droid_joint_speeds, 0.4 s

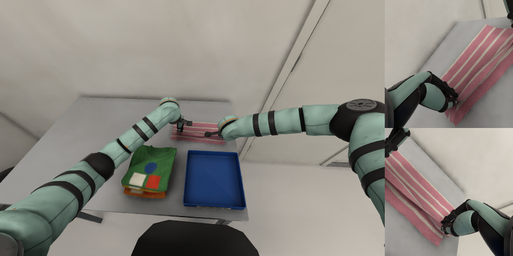R joints 86 38 -103 93 59 -69 122, 547 -92 44, 1 0 -100, 100 -8 1, 0, tips 13 37 104, 20 42 106, 4 35 104. L joints 49 22 -35 80 56 -98 67, 564 107 44, -19 2 -98, -98 8 19, 0, tips 13 -33 104, 21 -41 105, 4 -40 105. Torso joints 272. Base. Camera 124 7 595, 64 6 -77, 8 -100 -1

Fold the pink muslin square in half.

[-0.18, -0.04, -0.02, 0.13, -0.59, -0.32, 0.51, 1.00, 0.000, 0.000, 0.000, 0.000, 0.000, 0.000, 0.000, 0.000, 0.000, 0.02, -0.04, 0.00, -0.16, 0.06, 0.01, -0.05, 1.00, 0.000, 0.000, 0.000, 0.000, 0.000, 0.000, 0.000, 0.000, 0.000, 0.000, 0.000, 0.000, 0.000]
